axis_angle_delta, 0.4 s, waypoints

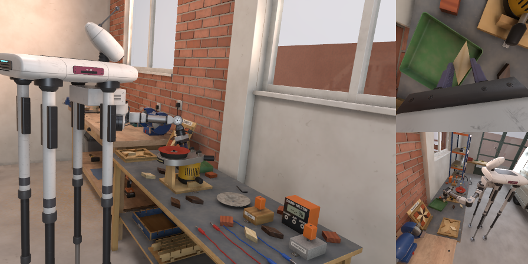R 767 -27 122, 10 -33 -94, -95 -31 1, 39. Base. Camera -621 -1395 646, 72 66 -19, 68 -72 9

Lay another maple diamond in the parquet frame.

position: -2.0 14.7 0.2; rotation: -0.01 0.01 1.00 25.1; gripper: 2.8
base: 0.0 0.0 0.0
